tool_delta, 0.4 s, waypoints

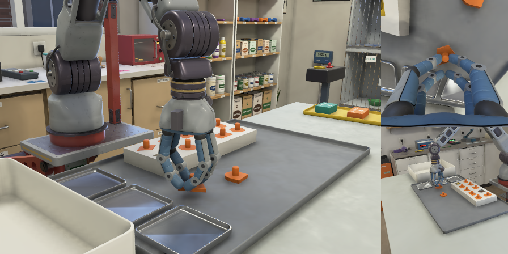R -2 272 629, 0 100 0, 91 0 -41, 10, tips 19 -11 147, 18 15 147, -18 9 146, -18 -7 145. Base. Camera 318, 0 27 96, 100 -1 0

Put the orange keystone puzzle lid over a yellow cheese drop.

R510483460500500541490t500511495i500484493m500492496r500510495 B500500500
